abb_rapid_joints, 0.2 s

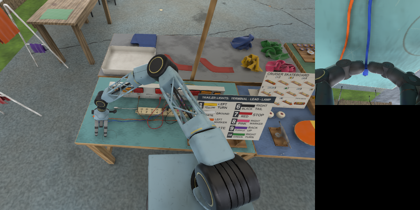R joints -15 87 51 81 -69 34 -107, 543 622 878, -10 32 -94, -98 -19 4, 4, tips 0 -17 158, 30 114 165, 0 10 160, -30 97 175. Torso joints 771. Base. Head -2 57. Camera 11 202 1910, 55 -2 -84, -3 -100 0
MoveAbsJ [-15.1,86.8,51.3,80.7,-68.6,34.4,-107.0], vmax, fine, tool0;
g_MoveTo 4.3;
Set_thumb [0.0,-17.5,157.9];
Set_index [30.3,113.8,165.3];
Set_middle [0.0,10.1,160.4];
Set_ring [-30.3,96.6,175.5];
Set_torso [771.5];
Set_base [0.0,0.0,0.0];
Set_head [-1.6,56.6];

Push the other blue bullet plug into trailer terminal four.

MoveAbsJ [-18.7,80.1,50.1,80.7,-65.6,48.6,-110.2], vmax, fine, tool0;
g_MoveTo 0.0;
Set_thumb [0.0,-8.8,153.2];
Set_index [30.3,105.7,170.3];
Set_middle [0.0,-4.7,151.3];
Set_ring [-30.3,94.0,176.3];
Set_head [-1.7,56.6];
